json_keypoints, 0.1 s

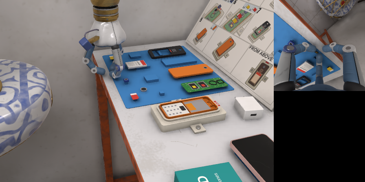R 385 86 2, -1 0 -100, -22 98 0, 19, tips 0 -18 133, 15 9 133, -15 8 132. Camera 228 -538 337, 30 80 -52, 93 -36 -1
{"arm": {"points": [386.2, 86.0, 121.5, 389.2, 66.9, 1.5, 380.5, 105.1, 1.6], "thumb": [0.0, -18.0, 132.9], "index": [15.2, 8.7, 132.7], "middle": [-15.1, 8.4, 132.4]}}

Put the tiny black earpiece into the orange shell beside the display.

{"arm": {"points": [386.1, 86.0, 121.6, 388.6, 68.6, 1.5, 380.7, 103.4, 1.6], "thumb": [0.0, -15.0, 132.9], "index": [12.2, 7.7, 132.7], "middle": [-13.1, 7.4, 132.4]}}
